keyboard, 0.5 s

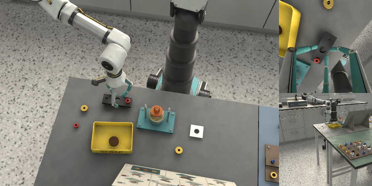R -102 1259 680, 1 100 0, 17 0 98, 39, tips 0 -38 199, 17 12 197, -15 12 197. Base. Camera 2065, -1 87 49, 100 1 0

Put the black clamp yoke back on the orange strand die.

> a4 r65 s23 x15
